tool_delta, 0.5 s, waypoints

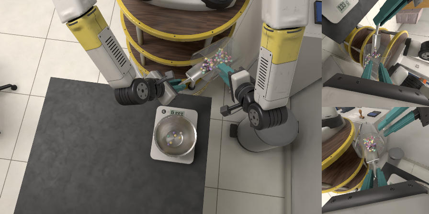R 75 852 324, 57 74 36, 59 -7 -80, 15. L 218 794 354, -24 62 75, -30 -78 55, 22. Camera 1745, 1 96 27, 100 -1 0

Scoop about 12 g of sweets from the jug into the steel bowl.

R517502493473484473486 L497500500502505506478
